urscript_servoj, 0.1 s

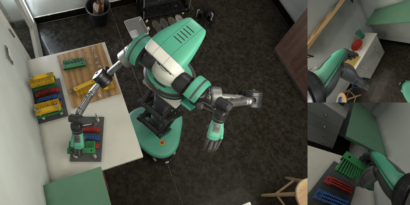R joints 51 21 -32 73 50 -73 -18, 616 -117 176, 0 0 -100, 74 67 0, 65, tips 15 7 125, 21 87 125, 4 88 125, -12 88 121, -27 87 110. L joints 93 129 -34 140 109 -98 44, 198 401 482, 1 0 -100, -87 -50 -1, 96, tips 15 12 123, 21 -106 124, 4 -106 125, -13 -107 122, -28 -104 102. Torso joints 334. Base. Camera 727 388 1766, -35 -22 -91, -65 75 7
servoj([0.8926, 0.3580, -0.5651, 1.2821, 0.8787, -1.2736, -0.3154]) # right
rq_move(82) # right
set_thumb([0.015, 0.007, 0.125]) # right
set_index([0.021, 0.087, 0.125]) # right
set_middle([0.004, 0.088, 0.125]) # right
set_ring([-0.012, 0.088, 0.121]) # right
set_little([-0.027, 0.087, 0.110]) # right
servoj([1.6166, 2.2587, -0.5925, 2.4349, 1.8970, -1.7021, 0.7720]) # left
rq_move(0) # left
set_thumb([0.015, 0.012, 0.123]) # left
set_index([0.021, -0.106, 0.124]) # left
set_middle([0.004, -0.106, 0.125]) # left
set_ring([-0.013, -0.107, 0.122]) # left
set_little([-0.028, -0.104, 0.102]) # left
set_torso([0.334])
set_base([0.000, 0.000, 0.0000])

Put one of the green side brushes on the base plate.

servoj([0.8816, 0.3605, -0.5721, 1.2882, 0.8665, -1.2636, -0.3147]) # right
rq_move(122) # right
set_thumb([0.017, 0.065, 0.105]) # right
set_index([0.021, 0.055, 0.119]) # right
set_middle([0.004, 0.070, 0.122]) # right
set_ring([-0.012, 0.079, 0.121]) # right
set_little([-0.027, 0.084, 0.110]) # right
servoj([1.6174, 2.2594, -0.5931, 2.4350, 1.8972, -1.7019, 0.7713]) # left
